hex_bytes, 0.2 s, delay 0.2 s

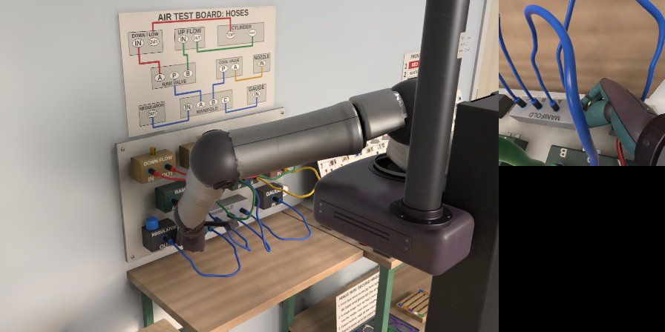R -132 657 1269, 1 9 100, -11 99 -9, 0, tips 16 40 123, 16 54 126, 7 43 72, -10 41 63, -21 39 58. Base. Camera 1604, 0 35 94, 100 0 0

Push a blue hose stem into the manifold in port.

7FD7EC802800800800FFF80B8207F380C7EA7F27FF7F87E98007FE7F28018007F1800800800
